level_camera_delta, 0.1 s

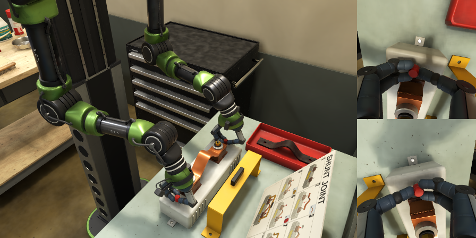R -20 740 527, -5 100 4, -75 -7 65, 7, tips 0 -12 128, 12 12 130, -12 12 130. L 162 742 779, -6 100 3, 86 6 -51, 7, tips 0 11 127, 12 -13 131, -12 -13 130. Base. Camera 1683, -2 62 78, 100 2 0

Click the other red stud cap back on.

R508460512500500500493t500507496i500494497m500494497 L492458487500500500493t500494497i500509496m500508496 B500500500
